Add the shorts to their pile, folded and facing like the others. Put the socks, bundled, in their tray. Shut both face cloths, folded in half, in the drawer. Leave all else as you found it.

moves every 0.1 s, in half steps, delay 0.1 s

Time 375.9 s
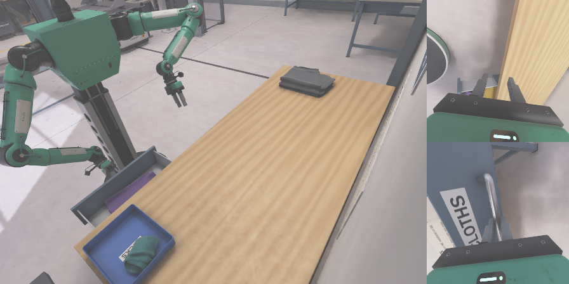C542 R345743452563558448454582535014e275649421 L440672520529590469570458443046e465581610

R524498478
R531498472
R538498468
R543498464e525490488
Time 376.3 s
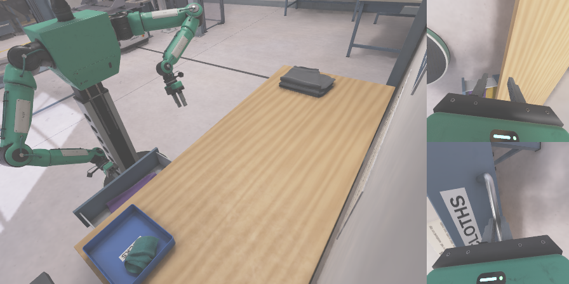C542 R351743447563558449454582535014e277648420 L440672520529590469570458443046e465581610

R544498462e526490487
R547498460e523492490
R547498460e522492491
R547496460e524492491
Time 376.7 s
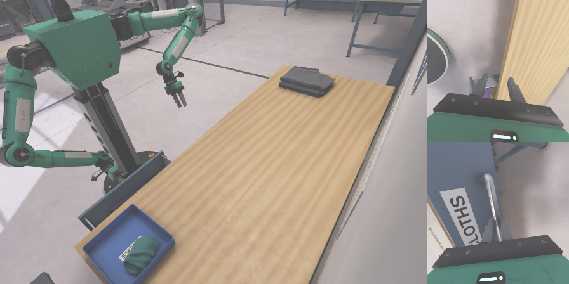C542 R361743439563558449454582535014e282646418 L440672520529590469570458443046e465581610

R547496460e524492491
R547496460e526492493
R546496458e524492494
R544496460e526494496
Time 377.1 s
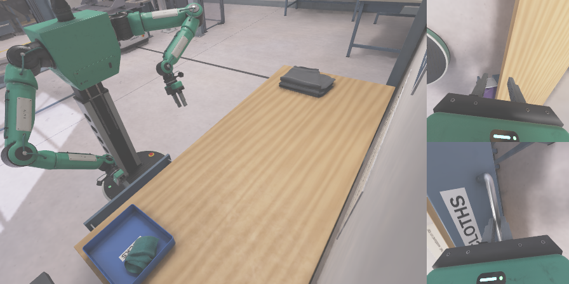C542 R371743431563558449454582535014e288645416 L440672520529590469570458443046e465581610

R543496461e524494497
R540496464e524496497
R537496466
R531496472
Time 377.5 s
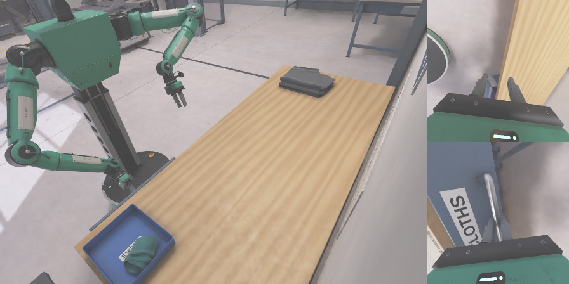C542 R380743424563558449454582535014e293644415 L440672520529590469570458443046e465581610

R527496473
R522496477
R521496478
R516496482
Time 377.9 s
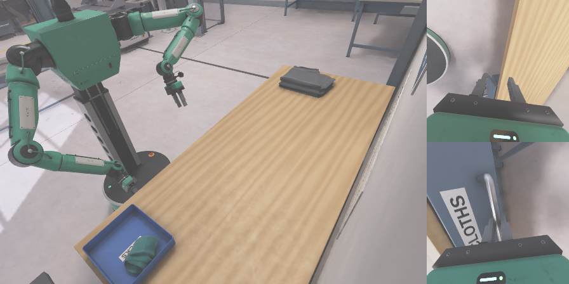C542 R385743420563558449454582535014e295643415 L440672520529590469570458443046e465581610

R513496485
R512496486
R510496488
R508496490
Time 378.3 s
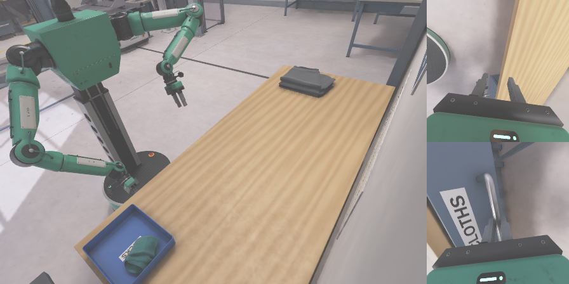C542 R388743418564558449454582535014e297643415 L440672520529590469570458443046e465581610

R503496492
R502496493
hold
hold
R502496496500500497510
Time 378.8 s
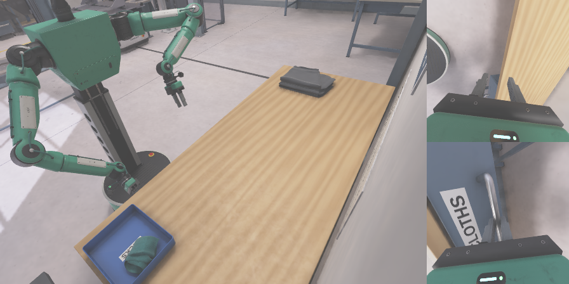C542 R388743417564558449454582535014e297643416 L440672520529590469570458443046e465581610

R500498497500500497520
R499500501e508498500
R495496507
R484484515
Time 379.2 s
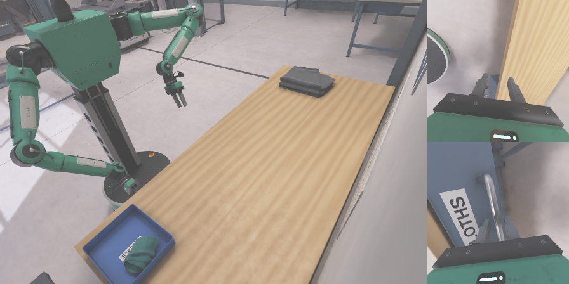C542 R388743417564557449455582535034e297643415 L440672520529590469570458443046e465581610

R471476524500500500504
R468468527
R466464525500500500513 L497496503500500500510
R466462525504500504500 L498498507
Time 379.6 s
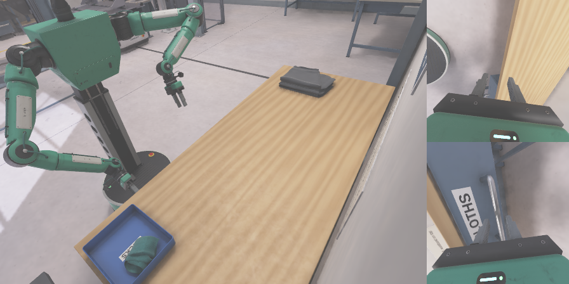C542 R381737423564557449455582535051e291640413 L440672520529590469570458443051e465581610

R465460527508500509512e480470478 L500498508500500500516
R465456527508500509500e481466476 L499498511
R463456525508500509512 L499498511500500500511
R462456524509500510500 L498500513
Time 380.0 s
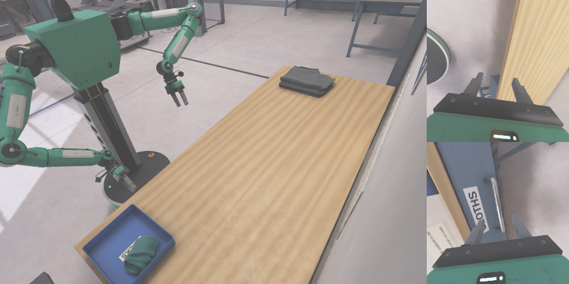C542 R373727428560565452450576540075e285633408 L440672522529591469570458443078e464581613

R462454524509500510513 L498498513500498500511
R465454524508500509500 L498498513
R463456525508500509512 L499498511500500500511
R463456525509500510500 L499498511
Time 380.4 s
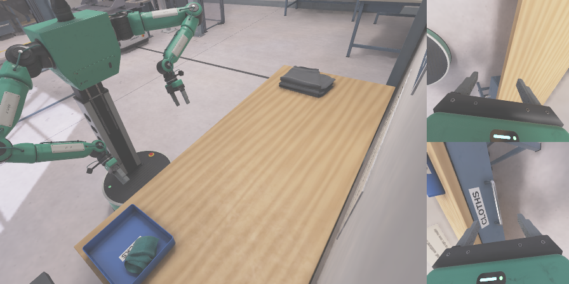C542 R365718434554572457444569546100e279626404 L440672525529591469571458443100e464581615

R466458522508500509500e484468485 L499498511e495510515
R478474515505500506500
L498500504
R499498501
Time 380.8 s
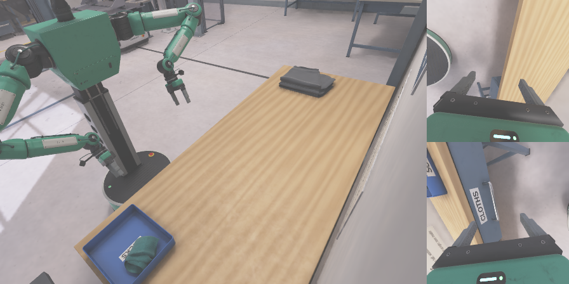C542 R360712437551577461441564549100e276622402 L440672526529591469571458443100e463582618

hold
hold
hold
hold
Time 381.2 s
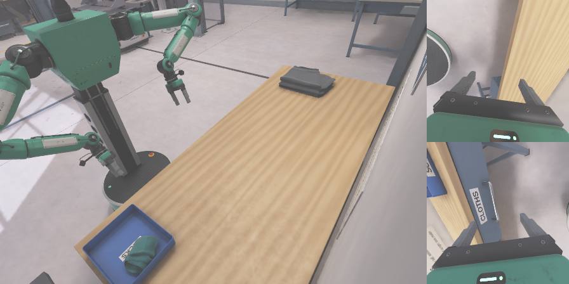C542 R361712437551577460441564549100e276622402 L440672526529591469571458443100e463582618

hold
hold
hold
hold
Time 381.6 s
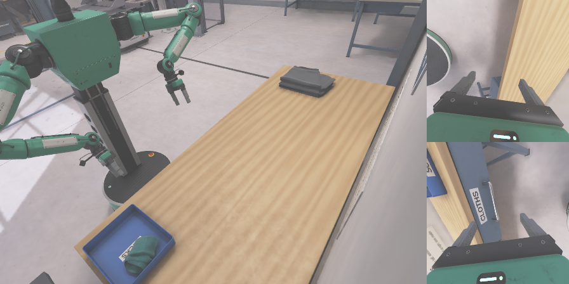C542 R361712437551577460441564549100e276622402 L440672526529591469571458443100e463582618

done
